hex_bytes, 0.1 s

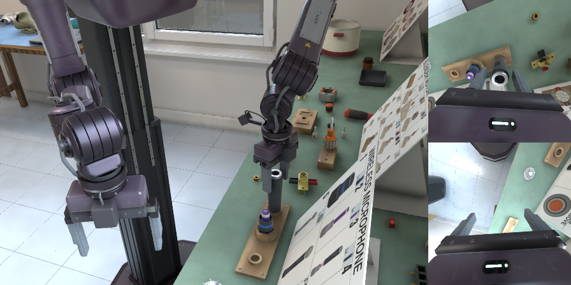R -182 481 480, 0 100 0, 100 0 5, 110. L 112 601 788, 0 100 0, 69 0 72, 57. Base. Camera 1491, -3 52 85, 100 6 0

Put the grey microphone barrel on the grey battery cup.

8008008008008008000007FF7FF8108008008007B2800800800
